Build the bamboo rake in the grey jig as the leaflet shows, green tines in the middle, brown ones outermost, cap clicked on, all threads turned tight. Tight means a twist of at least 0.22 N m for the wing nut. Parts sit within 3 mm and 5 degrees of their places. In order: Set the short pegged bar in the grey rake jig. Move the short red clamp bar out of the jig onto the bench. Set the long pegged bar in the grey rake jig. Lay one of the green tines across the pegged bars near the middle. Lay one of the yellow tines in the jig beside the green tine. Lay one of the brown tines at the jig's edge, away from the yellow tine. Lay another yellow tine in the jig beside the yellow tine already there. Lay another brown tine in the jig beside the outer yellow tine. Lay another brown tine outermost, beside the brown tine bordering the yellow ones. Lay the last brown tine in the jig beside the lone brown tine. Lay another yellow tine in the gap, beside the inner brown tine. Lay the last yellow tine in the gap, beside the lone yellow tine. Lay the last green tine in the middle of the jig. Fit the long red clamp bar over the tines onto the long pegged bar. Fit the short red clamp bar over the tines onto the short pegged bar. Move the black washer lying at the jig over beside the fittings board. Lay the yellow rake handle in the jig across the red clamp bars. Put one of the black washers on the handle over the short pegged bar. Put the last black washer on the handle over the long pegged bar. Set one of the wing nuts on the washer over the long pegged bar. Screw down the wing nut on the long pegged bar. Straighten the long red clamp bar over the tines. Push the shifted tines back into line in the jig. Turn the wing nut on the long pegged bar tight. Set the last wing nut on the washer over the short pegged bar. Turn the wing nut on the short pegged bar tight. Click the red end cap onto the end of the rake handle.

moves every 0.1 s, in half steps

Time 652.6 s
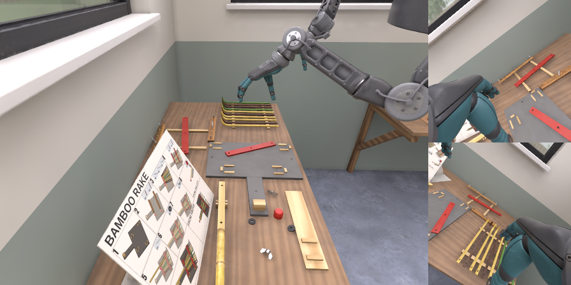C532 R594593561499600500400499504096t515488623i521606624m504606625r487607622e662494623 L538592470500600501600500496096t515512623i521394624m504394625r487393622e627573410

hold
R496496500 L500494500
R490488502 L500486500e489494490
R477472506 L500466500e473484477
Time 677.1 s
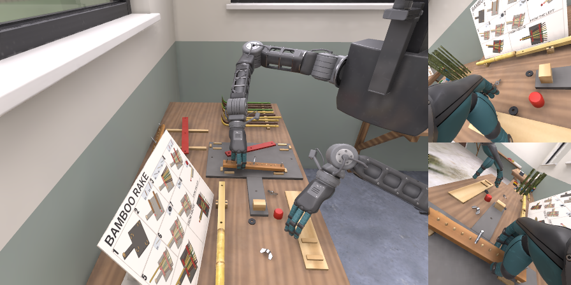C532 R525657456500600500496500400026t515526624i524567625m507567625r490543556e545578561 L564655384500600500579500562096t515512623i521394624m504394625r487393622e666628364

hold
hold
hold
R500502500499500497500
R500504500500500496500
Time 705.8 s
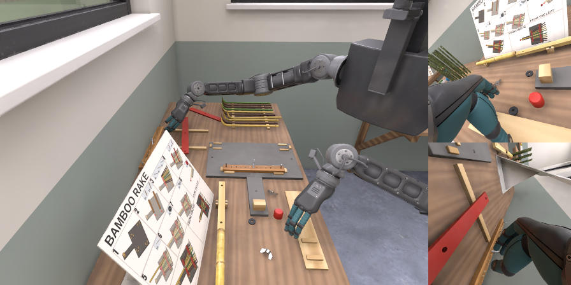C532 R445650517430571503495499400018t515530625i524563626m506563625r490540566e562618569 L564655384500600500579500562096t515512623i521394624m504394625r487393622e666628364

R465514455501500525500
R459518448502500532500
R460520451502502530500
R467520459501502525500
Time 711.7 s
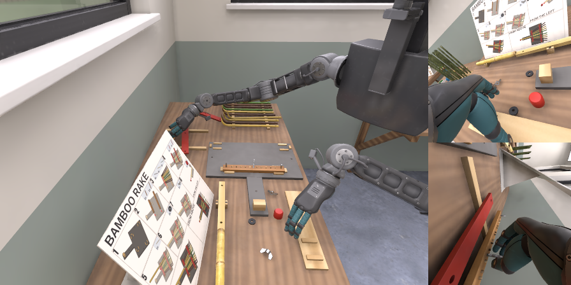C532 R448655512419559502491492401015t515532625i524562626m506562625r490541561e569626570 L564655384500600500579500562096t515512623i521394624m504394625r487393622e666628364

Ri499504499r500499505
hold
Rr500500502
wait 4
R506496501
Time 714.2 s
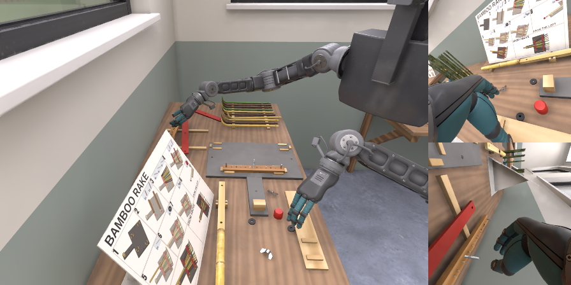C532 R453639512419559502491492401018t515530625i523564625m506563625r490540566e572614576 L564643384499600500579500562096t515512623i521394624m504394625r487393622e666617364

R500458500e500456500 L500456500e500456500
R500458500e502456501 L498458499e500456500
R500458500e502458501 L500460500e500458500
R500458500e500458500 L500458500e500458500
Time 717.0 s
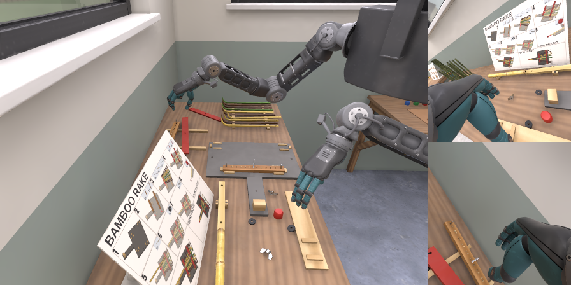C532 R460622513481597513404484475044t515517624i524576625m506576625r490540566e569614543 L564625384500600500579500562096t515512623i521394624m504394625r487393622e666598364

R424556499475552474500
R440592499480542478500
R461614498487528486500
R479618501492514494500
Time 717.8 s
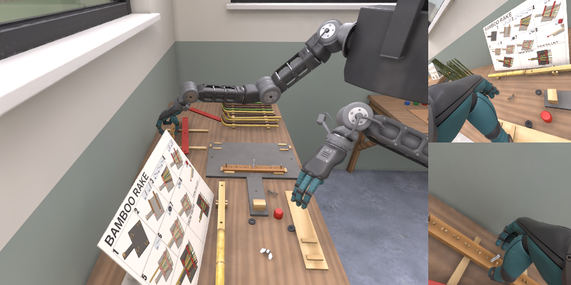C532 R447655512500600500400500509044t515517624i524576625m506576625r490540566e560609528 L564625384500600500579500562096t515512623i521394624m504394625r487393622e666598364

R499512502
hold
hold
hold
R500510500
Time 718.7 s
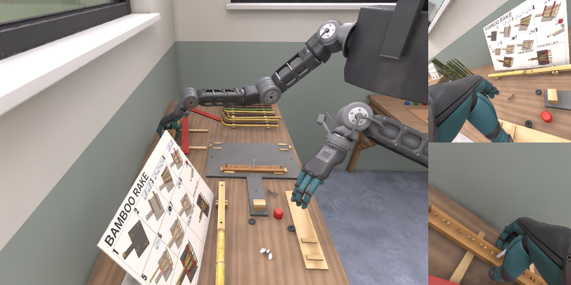C532 R447661512500600500400500509042t515519624i524575625m506575625r490540566e560609528 L564625384500600500579500562096t515512623i521394624m504394625r487393622e666598364

Rt500505500i500495500m500495500
Rt500504500i500496500m500495500
Rt500504500i500496500m500495500
Ri500495500m500495500
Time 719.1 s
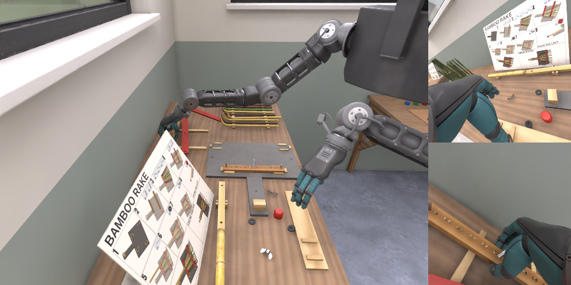C532 R447662512500600500400500508030t515524624i524569625m506569626r490540566e560610528 L564625384500600500579500562096t515512623i521394624m504394625r487393622e666598364

Rt500501500i500499500m500499500
Rt500508498i500497499m500496498r500500499
Rt501516496i499494498m500493497r500500497
Rt502521494i499491498m499491496
Rr500500497
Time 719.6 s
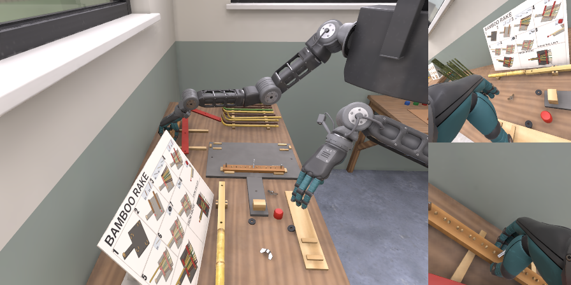C532 R447662512500600500400500508027t515526624i524568625m506568625r490540563e560610528 L564625384500600500579500562096t515512623i521394624m504394625r487393622e666598364

Ri499491498m499490497r500500497
Rm500490497
Rr500500497
hold
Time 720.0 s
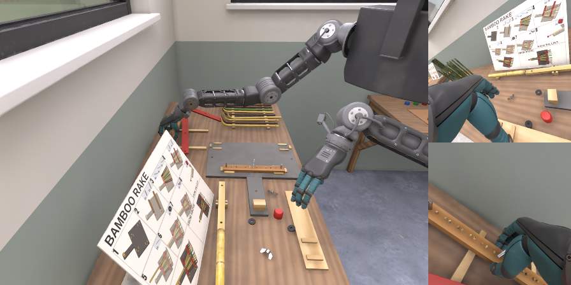C532 R447662512500600500400500508027t515526624i524568625m506567625r490540560e560610528 L564625384500600500579500562096t515512623i521394624m504394625r487393622e666598364

Rr500501497
hold
hold
R500498500r500501499
R500490500
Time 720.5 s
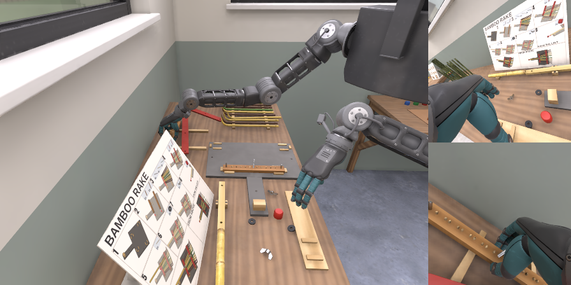C532 R447662512500600500400500508027t516526624i524568625m506568625r490542557e560610528 L564625384500600500579500562096t515512623i521394624m504394625r487393622e666598364

R500478500
R510472498500494500500r499501499
R526476498500486500500
R552486495500476500500
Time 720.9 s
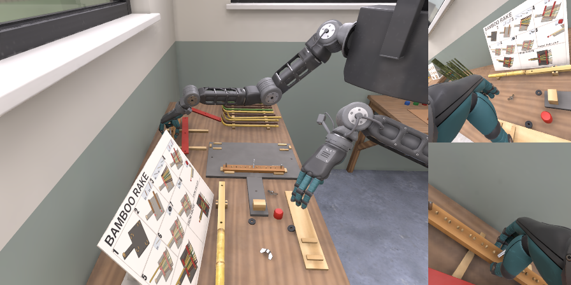C532 R449657512500600500400500504027t516526624i524568625m506568625r489543556e562611530 L563625384499600500579500562096t515512623i521394624m504394625r487393622e666598364

R572494492500466500500
R594498487500454500500
R609498484498444499500
R621498483499440497500
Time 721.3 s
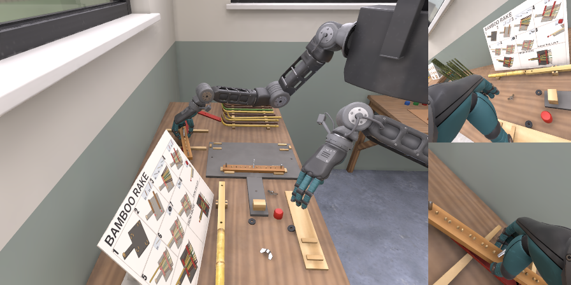C532 R467656509500600500403500474027t516526624i524568625m506568625r489543556e576619541 L564625384500600500579500562096t515512623i521394624m504394625r487393622e666598364

R625498483499438497500
R628498482498436499500e577512564 L500500500
R630496483498436499500
R630498483498436499500
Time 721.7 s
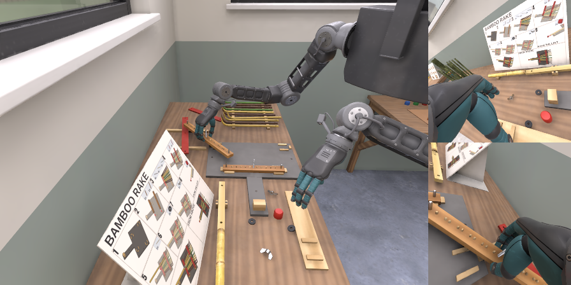C532 R493656505500600500424500435027t516526624i524568625m506568625r489543556e593622554 L564625384500600500579500562096t515512623i521394624m504394625r487393622e666598364

R628498482501436498500
R625498483501436498500
R624496482499436497500
R615500485498442499500
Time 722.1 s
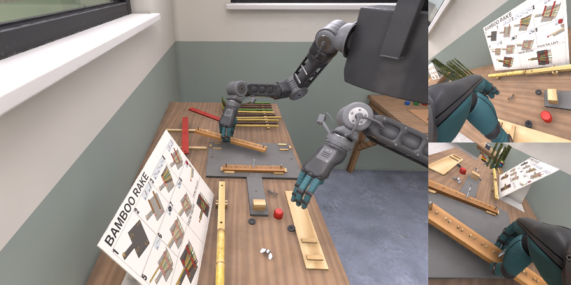C532 R519655501499600501460501408027t516526624i524568625m506568625r489543556e604619566 L564625384500600500579500562096t515512623i521394624m504394625r487393622e666598364

R601502486498450499500e537486528
R581506490499458497500
R563508492499468497500
R541510494499478497500
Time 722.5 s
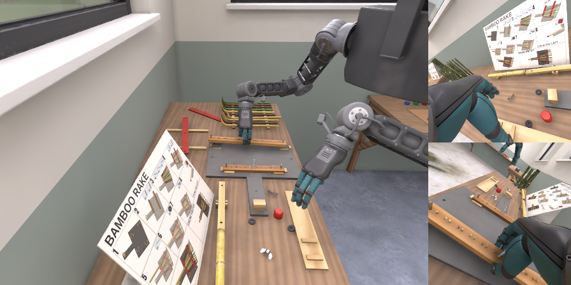C532 R537656499500600500490500401027t516526624i524568625m506568625r489543556e611616571 L564625384500600500579500562096t515512623i521394624m504394625r487393622e666598364

R524510497500488500500
R510508498500494500500
hold
hold
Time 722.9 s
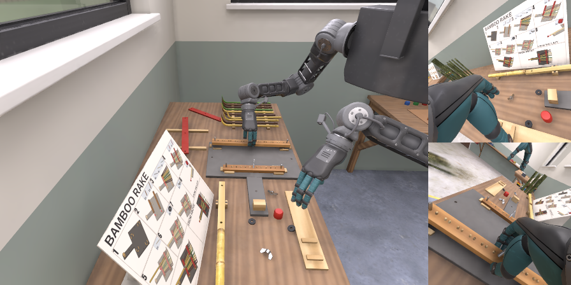C532 R540658498500600500496500400027t516526624i524568625m506568625r489543556e612616572 L564625384500600500579500562096t515512623i521394624m504394625r487393622e666598364

hold
R498504499
R498510499498498499500
R498512499t500519494i499490497
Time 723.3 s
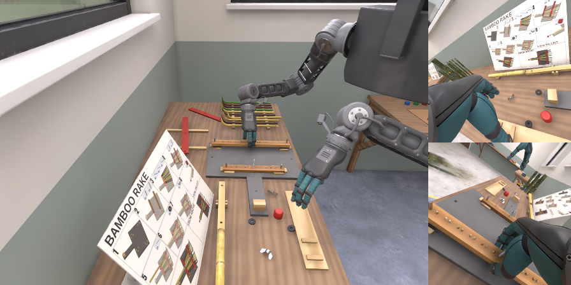C532 R540659498500600500496500400027t516526624i524568625m506568625r489543556e611616572 L564625384500600500579500562096t515512623i521394624m504394625r487393622e666598364

R500512500
R500512500
R500512500
hold
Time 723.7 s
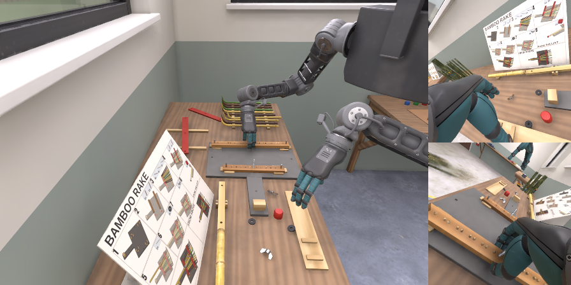C532 R540661498500600499497499400027t515525624i524567625m506567625r489543556e612616571 L564625384499600500579500562096t515512623i521394624m504394625r487393622e666598364

hold
R504510502500504500500
R504512502500506500500
hold
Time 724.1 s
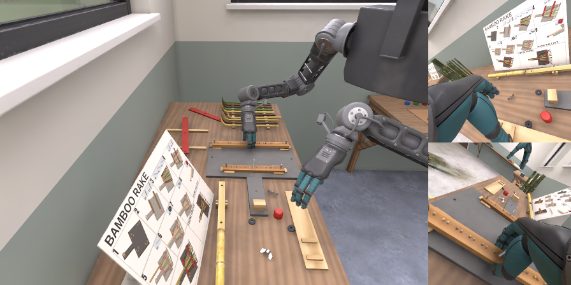C532 R540661498500600499494499400027t514525624i524567625m506567625r489543556e613616571 L564625384500600500579500562096t515512623i521394624m504394625r487393622e666598364

R504510502501502498500t502520495i499492498
hold
hold
R505512503501504498500
R507512504501506498500
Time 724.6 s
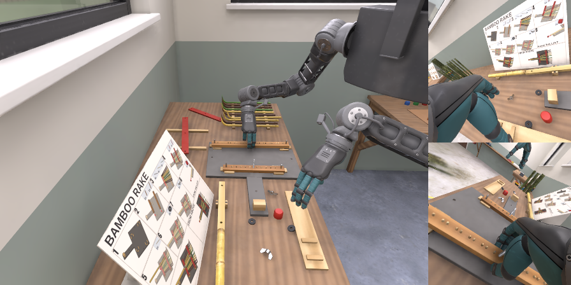C532 R540661498500600499493499400027t514525624i524567625m506567625r489543556e613616571 L563625384499600500579500562096t515512623i521394624m504394625r487393622e666598364

hold
Rt504520495
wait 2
R505506503
R505502503
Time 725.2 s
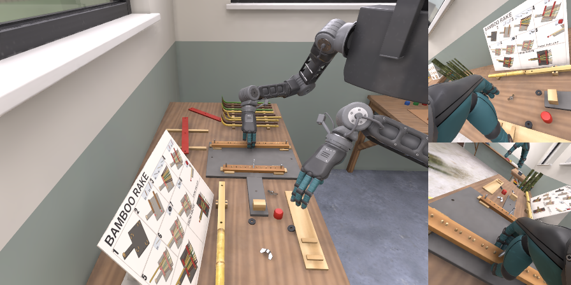C532 R540661498500600499491499400027t513526624i524567625m506568625r489543556e614617571 L563625384499600500579500562096t515512623i521394624m504394625r487393622e666598364

R505496503t505520495
R505492503
hold
hold
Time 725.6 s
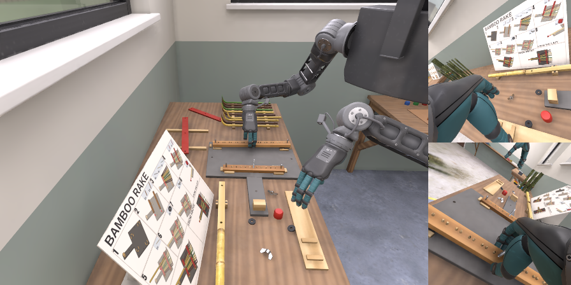C532 R541660498501600499491499400027t515526624i524567625m506568625r489543556e614616572 L564625384500600500579500562096t515512623i521394624m504394625r487393622e666598364

hold
hold
R496498500501502503500
R494498499500502504500
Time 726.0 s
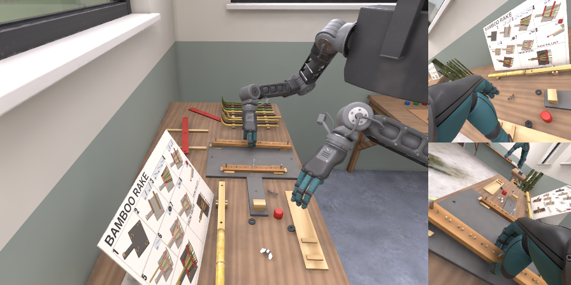C532 R541659498500600499491499400027t516526624i524568625m506567625r489543556e614616572 L564625384500600500579500562096t515512623i521394624m504394625r487393622e666598364

R495498497
R498500499499500502500
hold
hold
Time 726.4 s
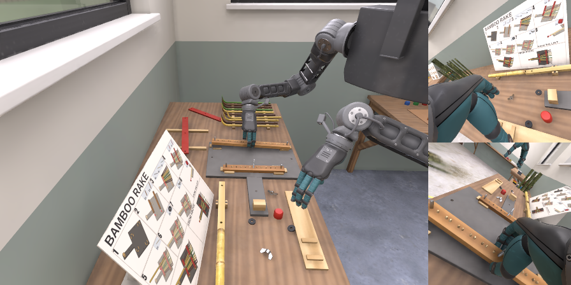C532 R540659498498600499491499400027t517526624i524568625m506567625r489543556e614616571 L564625384500600500579500562096t515512623i521394624m504394625r487393622e666598364

R500498500500494500500
R500500500500490500500
R498500499500488500500
R498500499501490498500
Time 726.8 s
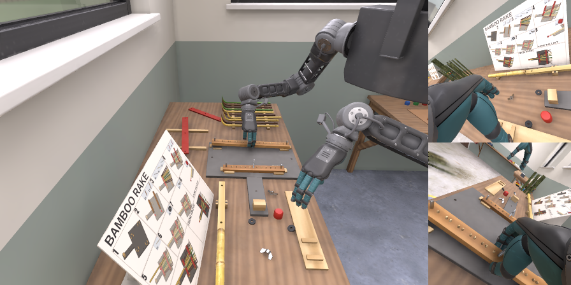C532 R540659498498600499496499400027t517526624i524568625m506567625r489543556e612616572 L564625384500600500579500562096t515512623i521394624m504394625r487393622e666598364

hold
R500500500500498500500
hold
hold
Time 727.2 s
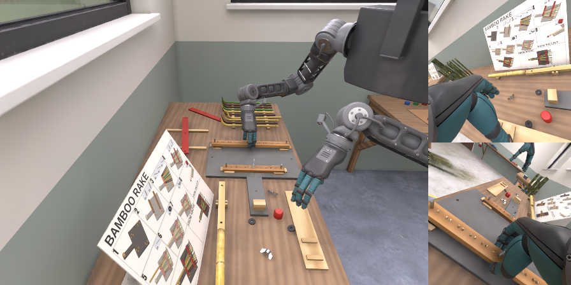C532 R540660498499600499499499400027t517526624i524568625m506567625r489543556e611616572 L564625384500600500579500562096t515512623i521394624m504394625r487393622e666598364

R500504500
R500508500
R500512500t501519494i498490497
R500512500
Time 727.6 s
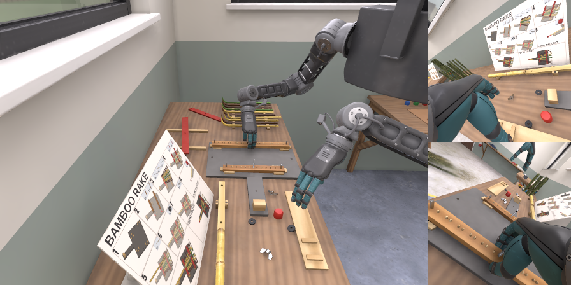C532 R540661498499600499499499400027t517526624i524568625m506567625r489543556e611616572 L564625384500600500579500562096t515512623i521394624m504394625r487393622e666598364

hold
R500502500500498500500
hold
hold
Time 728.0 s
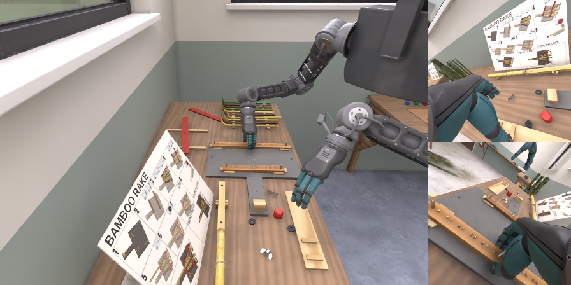C532 R540662498499600499500499400027t516526624i523568625m506567625r489543556e611616572 L564625384500600500579500562096t515512623i521394624m504394625r487393622e666598364

Rt500515496i500493498m500493497
Rt500505499i500497499m500497499
Rt500499500i500501500m500501500
Rt500497500i499503500m500503500
Rt500495500i499505500m500505500
Rt499494500i500507500m500507500r500498504
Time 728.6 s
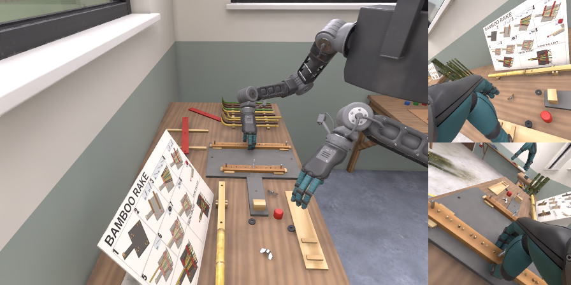C532 R540662498499600499500499400036t516522624i523572625m506572625r489543556e611616572 L564625384500600500579500562096t515512623i521394624m504394625r487393622e666598364

Ri501504500m500505500r500499505
Rr501499505
Rt499498500r501499506
hold
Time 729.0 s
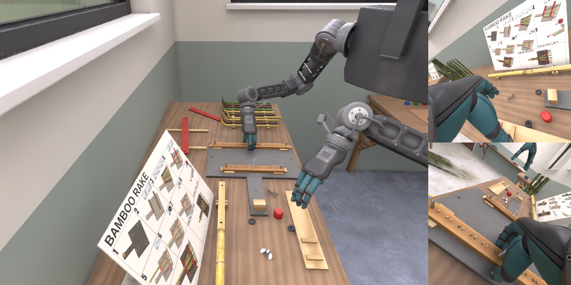C532 R540662498499600499500499400043t515518624i524575625m506576625r490541563e611616572 L564625384500600500579500562096t515512623i521394624m504394625r487393622e666598364

R500498500r500499504
R500492500
R500486500t500500501
R500482500
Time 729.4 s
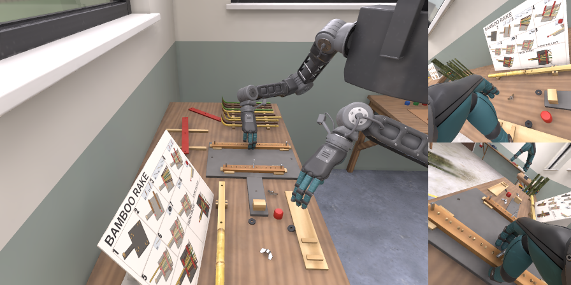C532 R540660498499600499500499400043t515517625i524575625m506576625r490540566e611616572 L564625384500600500579500562096t515512623i521394624m504394625r487393622e666598364

R500482500t500501500
R500488500
hold
hold
hold
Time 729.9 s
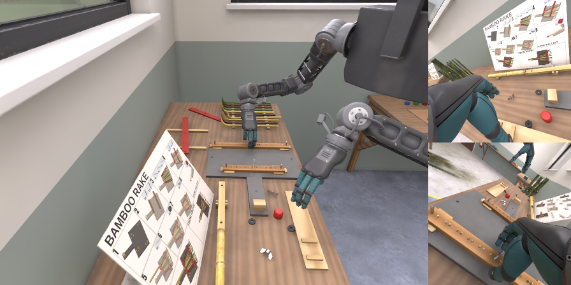C532 R540658498499600499500499400042t515518624i524575625m506576625r490540566e611615573 L564625384500600500579500562096t515512623i521394624m504394625r487393622e666598364

R510494503e512502499
R523486507
R542474515
R554466518
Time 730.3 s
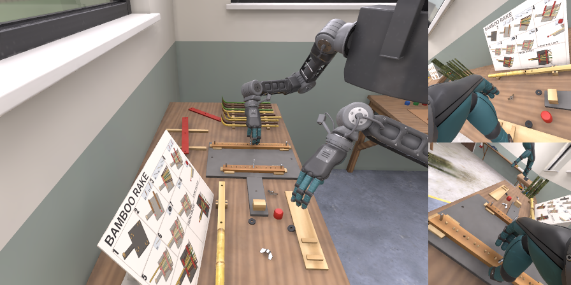C532 R546654500499600499500499400042t515518624i524575625m506576625r490540566e615614574 L564625384500600500579500562096t515512623i521394624m504394625r487393622e666598364

R548470516
R533480510
R515490505
hold
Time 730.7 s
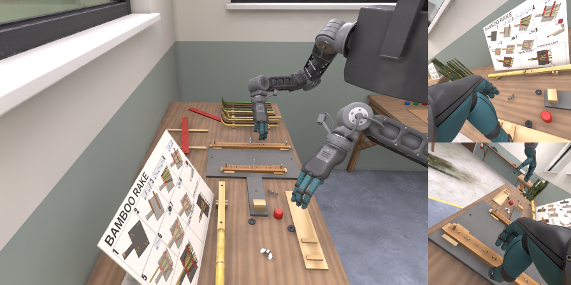C532 R552651502499600499500499400042t515518624i524575625m506576625r490540566e622612577 L564625384500600500579500562096t515512623i521394624m504394625r487393622e666598364

hold
R500500500
B500500499
B500500492
B500500480
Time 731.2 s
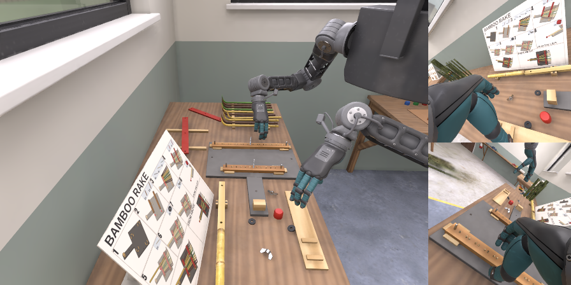C532 R552650503499600499498499400042t515518624i524575625m506576625r490540566e622612577 L562625385500600500580500560096t515512623i521394624m504394625r487393622e665598364

B500500465
B500500450
B500500438
B500500430
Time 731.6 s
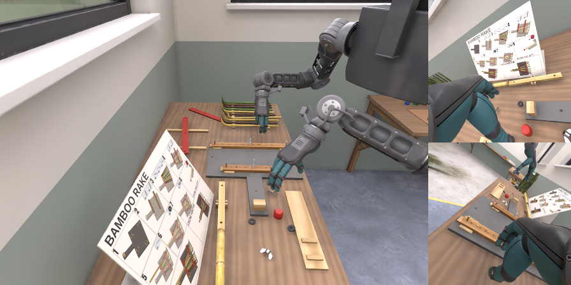C532 R557650519499600499483499401042t515518624i524575625m506576625r490540566e635612582 L549625401500600500588500548096t515512623i521394624m504394625r487393622e650598365

B500500425
B500500423
B500500425
B500500429
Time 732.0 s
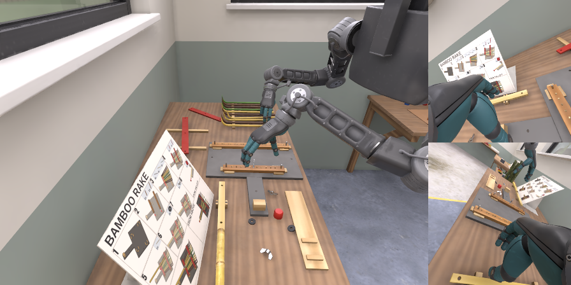C532 R568650541499600499463499407042t515518624i524575625m506576625r490540566e658612585 L535625427500600500596500528096t515512623i521394624m504394625r487393622e626598370

B500500437
B500500447
B500500461
B500500475
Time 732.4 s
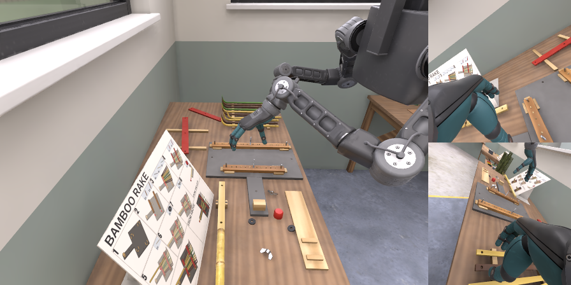C532 R577650554499600499450499413042t515518624i524575625m506576625r490540566e675612584 L529625446500600500599500514096t515512623i521394624m504394625r487393622e609598377

hold
hold
hold
hold
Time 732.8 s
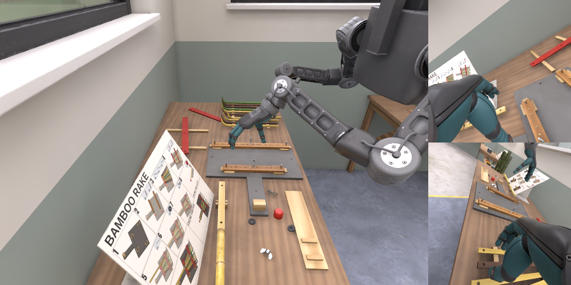C532 R578651555499600499449499414042t515518624i524575625m506576625r490540566e676612584 L529625447500600500599500513096t515512623i521394624m504394625r487393622e607598378

hold
R492500507500498500500t500507500i500494500m500492500
R478500516500494500500t500512500i500489500m500488500
R457500532500490500500t500511500i500489501m500489500
R439500545500486500500t500504499i500499500m500498499
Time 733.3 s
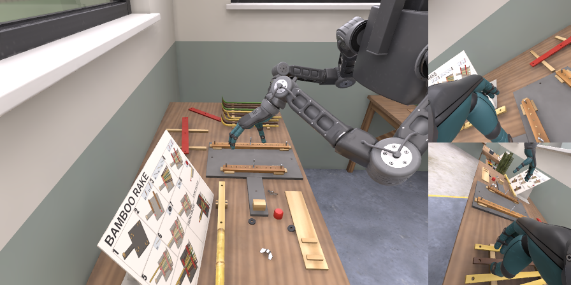C532 R574651558499600499453499412022t515528624i524566625m506565626r490540566e671612587 L529625447500600500599500513096t515512623i521394624m504394625r487393622e607598378

R417500561500482500500t500502500i500497500m500498500
R403500572500478500500t500505499i500496499m500496499r500500499
R395498579501474498500t501512497i499492498m499492498r500500497
R392498580503474499500t500502500i500499500m500498500r500501500
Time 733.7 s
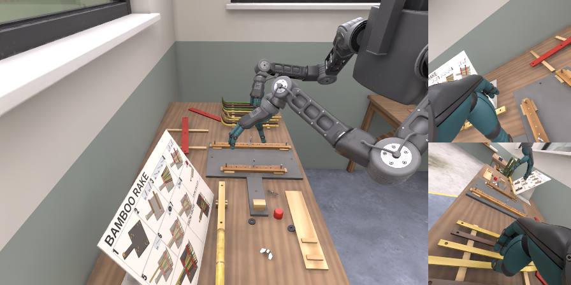C532 R555651572500600499467499406011t516535623i524561625m506560624r490540565e649610596 L529625447500600500599500513096t515512623i521394624m504394625r487393622e607598378

R391500581502474501500t499496501i500502501m500503501r500500501
R395502579500476500500t499494502
R403504572500478500500
R410506566502480501500e379454490
